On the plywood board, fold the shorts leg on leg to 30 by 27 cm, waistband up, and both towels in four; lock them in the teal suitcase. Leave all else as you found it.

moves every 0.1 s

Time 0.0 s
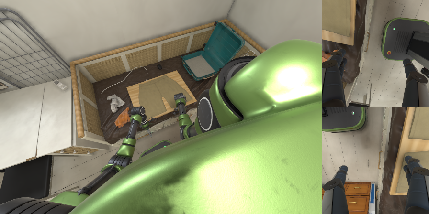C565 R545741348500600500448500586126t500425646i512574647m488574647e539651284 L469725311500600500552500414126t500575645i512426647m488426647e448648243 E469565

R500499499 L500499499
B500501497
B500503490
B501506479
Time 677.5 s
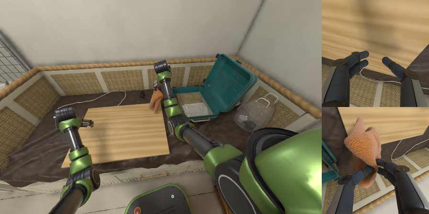C546 R493626422457584532410462479002t500489644i512508646m488509646e523619331 L370662360517590540403522491030t500524645i512477646m488477646e415642270 E482546

B493437515
B493442514
B494447512
B494452511
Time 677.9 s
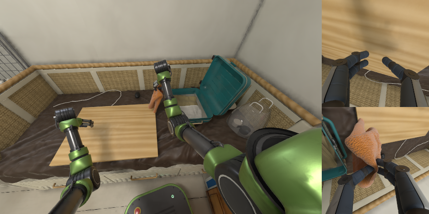C547 R496624420457584533410462479002t500489644i512508646m488508646e525617329 L372660359517590540403522492030t500524645i512477646m488477646e417640269 E482546

B495458510
B496465508
Rt500526485 B497472506
B497479505
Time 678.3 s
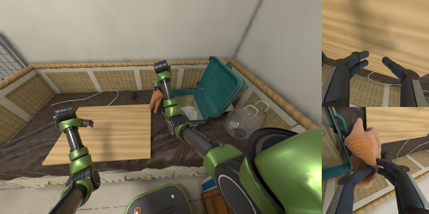C547 R495627416457584533410462480002t500489644i512508646m488508646e525621325 L371664355518590539403522493030t500524645i512477646m488477646e416644265 E482546

B498486504
B499493502
hold
hold
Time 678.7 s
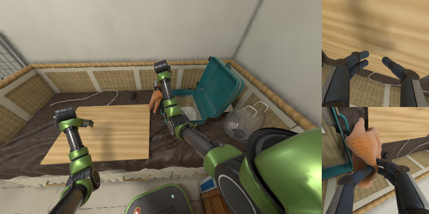C546 R495628425457584533410462479002t500489644i512508646m488508646e527621334 L371664363517590540403522492030t500524645i512477646m488477646e419644274 E482546

hold
hold
hold
hold
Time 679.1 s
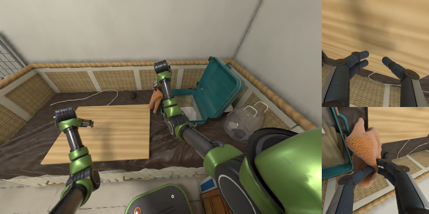C546 R495628425457584533410462479002t500489644i512508646m488508646e527621335 L371664363517590540403522492030t500524645i512477646m488477646e419644274 E482546

hold
hold
hold
hold
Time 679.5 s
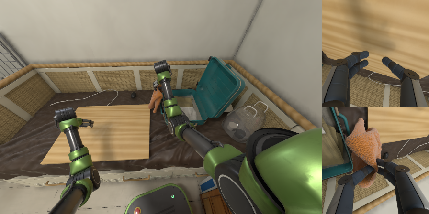C546 R495624423457584533410462480002t500489644i512508646m488508646e526617333 L370660363518590540403522493030t500524645i512477646m488477646e417640273 E482546

hold
hold
hold
hold
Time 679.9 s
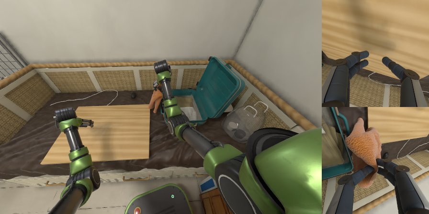C546 R495624423457584533410462480002t500489644i512508646m488508646e525617333 L370660363518590540403522493030t500524645i512477646m488477646e417640273 E482546

hold
hold
hold
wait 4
R500499506
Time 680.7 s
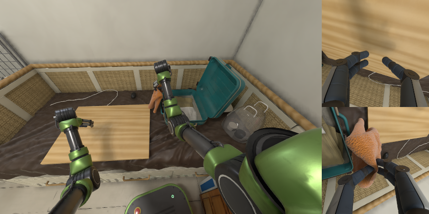C546 R495624423457584533410462480002t500489644i512508646m488508646e525617333 L370660363518590540403522493030t500524645i512477646m488477646e417640273 E482546

R500499512
R499498518
R499498521
R499498522
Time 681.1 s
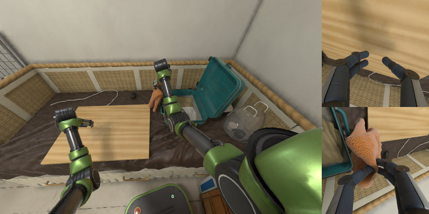C546 R495628430457584532410462479002t500489644i512508646m488508646e527617337 L371664363517590540403522492030t500524645i512477646m488477646e419644274 E482546

R500498523501499500500
R500498524
R499499524
R499498523
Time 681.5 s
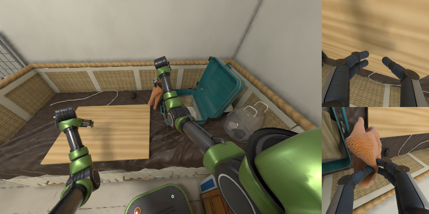C546 R494623436457584533410462479002t500489644i512508646m488508646e525607339 L370660363518590540403522493030t500524645i512477646m488477646e417640273 E482546

R499499522
R500498521
R501499520501499500500
R504499519
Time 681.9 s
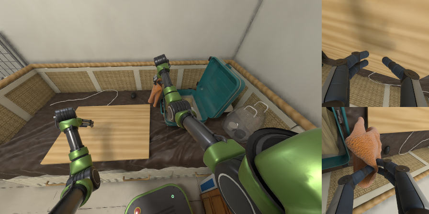C546 R494623443457584533410462479002t500489644i512508646m488508646e525599343 L370660363518590540403522493030t500524645i512477646m488477646e417640273 E482546

R509500517
R517501517500500500500
R525502516499500500500
R531504513
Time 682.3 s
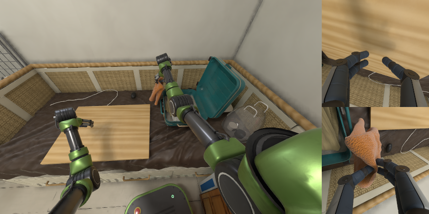C546 R497624449457584532410462478002t500489644i512508646m488508646e527592346 L370660363518590540403522493030t500524645i512477646m488477646e417640273 E482546

R534504510
R534504506
R534503504500500500500
R533503502499500500500
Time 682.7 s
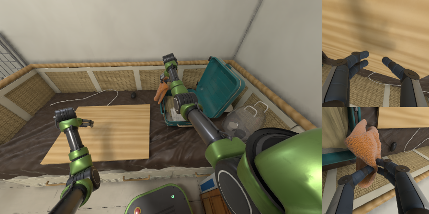C546 R508626452457584532410462479002t500489644i512508646m488508646e533591348 L370660363518590540403522493030t500524645i512477646m488477646e417640273 E482546

R533503501
R532504500
R532504500
R531505500499500499500
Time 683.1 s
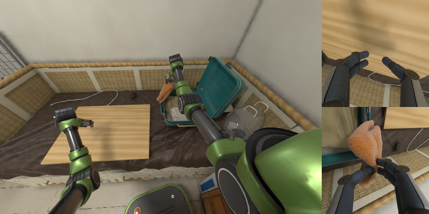C546 R519627453457585531410462479002t500489644i512508646m488508646e538592348 L370660363518590540403522493030t500524645i512477646m488477646e417640273 E482546

R531505501
R529506501
R528506500
R526508499500500499500
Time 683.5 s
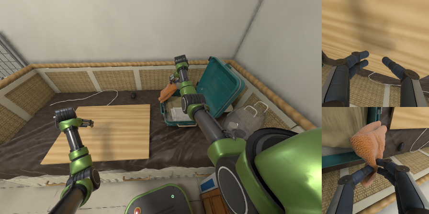C546 R527629454457585530410462480002t500489644i512508646m488508646e543593349 L370660363518590540403522493030t500524645i512477646m488477646e417640273 E482546

R524509499
R523510499500501499500
R522511498
R520511498501501498500
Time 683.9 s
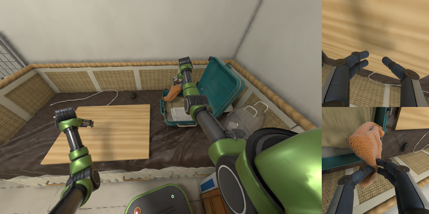C546 R536633454458586530409463480002t500489644i512508646m488508646e546594348 L370660363518590540403522493030t500524645i512477646m488477646e417640273 E482546

R519511498
R518511498
R516510498500500499500
R515510497
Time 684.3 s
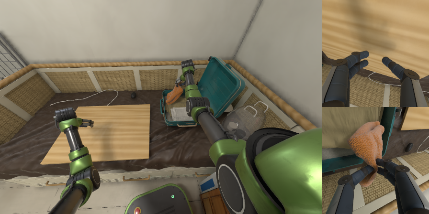C546 R541637453460586531409464481002t500489644i512508646m488508646e549597347 L370660363518590540403522493030t500524645i512477646m488477646e417640273 E482546

R513509497500500499500
R510507497
R505503498
hold
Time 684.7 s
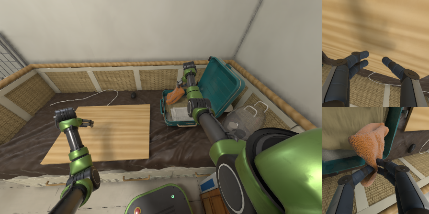C546 R545640453460587531408465481002t500489644i512508646m488508646e550598347 L370660363518590540403522493030t500524645i512477646m488477646e417640273 E482546

hold
hold
hold
R499498498
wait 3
R504502498
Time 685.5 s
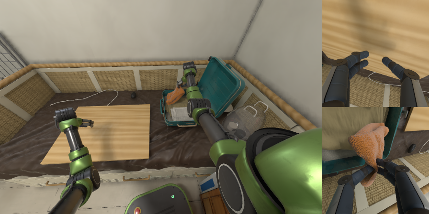C546 R545640453460587531408465481002t500489644i512508646m488508646e550599347 L370660363518590540403522493030t500524645i512477646m488477646e417640273 E482546

R508506498501500499500
R513510498
R515513498501501498500
R517515498501501498500
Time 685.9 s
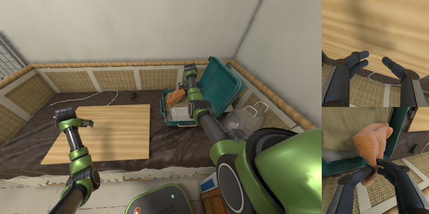C546 R548643453462587532408466481002t500489644i512508646m488508646e552600346 L370660363518590540403522493030t500524645i512477646m488477646e417640273 E482546

R518518498501501497500
R519519498502501497500
R519521498
R519522498502501497500
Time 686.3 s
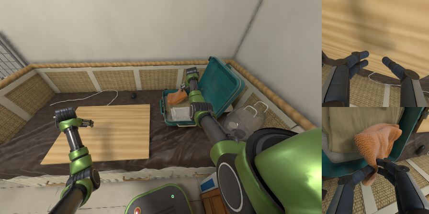C546 R555650453464587533407469482002t500489644i512508646m488508646e554603345 L370660363518590540403522493030t500524645i512477646m488477646e417640273 E482546

R519524498502501497500
R518525497502501497500
R517525497503501497500
R516525497503501496500
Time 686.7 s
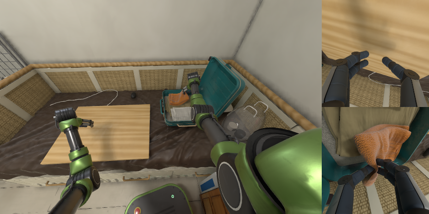C546 R560658452467588536406472482002t500489644i512508646m488508646e556606343 L370660363518590540403522493030t500524645i512477646m488477646e417640273 E482546

R514525497503502496500
R513524497503502496500
R512524497503502497500
R511523497503501497500
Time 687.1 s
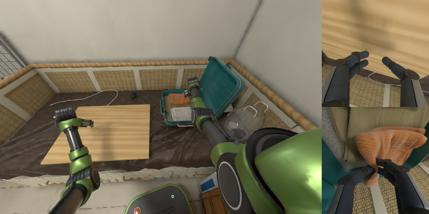C546 R565666452471588539404476483002t500489644i512508646m488508646e557610341 L370660363518590540403522493030t500524645i512477646m488477646e417640273 E482546

R510521497502501497500
R508519497502501497500
R506516497
R504511497501501498500
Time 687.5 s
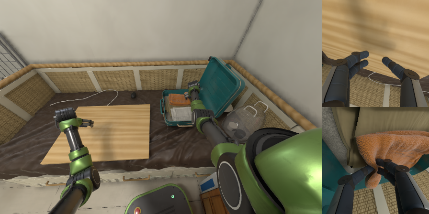C546 R567673451474588541404479484002t500489644i512508646m488508646e557612340 L370660363518590540403522493030t500524645i512477646m488477646e417640273 E482546

hold
hold
hold
R500499499
hold
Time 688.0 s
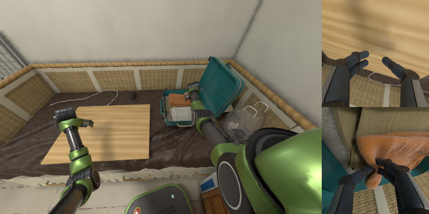C546 R568674451475588541403480484002t500489644i512508646m488508646e557612340 L370660363518590540403522493030t500524645i512477646m488477646e417640273 E482546

hold
hold
R501498498t500523487i500481490m500482491
R501497498t500508495i500496496m500496497
R502497498t500490500i500513500m500513500
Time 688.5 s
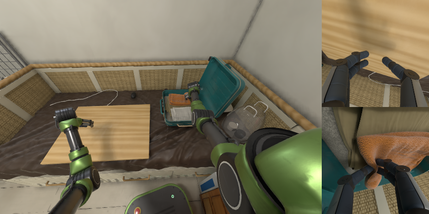C546 R568674451475588541403480484004t500488644i512509646m488509646e557612340 L370660363518590540403522493030t500524645i512477646m488477646e417640273 E482546

R503496498t500484502i500519501m500519501
R503496498t500482502i500520501m500519501
R503495497i500512500
R503496497t500496500i500504500m500504500
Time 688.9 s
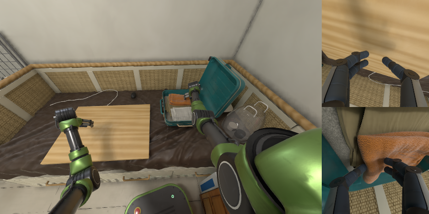C546 R569673451475588541403480484041t500470646i512528646m488528646e557612339 L370660363518590540403522493030t500524645i512477646m488477646e417640273 E482546

R503496497
R503496497t500502499
R503496498t500507498i500495499m500495499
R502496498t500512497i500491498m500491498
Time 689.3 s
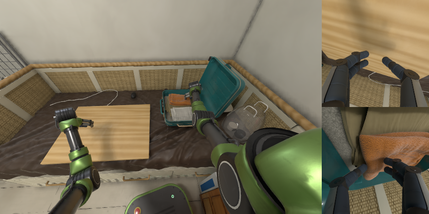C546 R570672451475588541403480484035t500474644i512526646m488526646e558613339 L370660363518590540403522493030t500524645i512477646m488477646e417640273 E482546

R502497498t500499500i500500501m500500501
Rt500496502i500503501m500503501
hold
Rt500497501m500502500
hold
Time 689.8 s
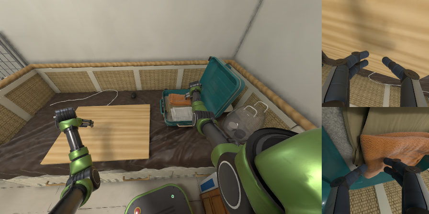C546 R570672450475588541403480484038t500472646i512527647m488527647e558614338 L370660363518590540403522493030t500524645i512477646m488477646e417640273 E482546

hold
R500489496501499501500
R500479494
R500468490
R500462487500499501500
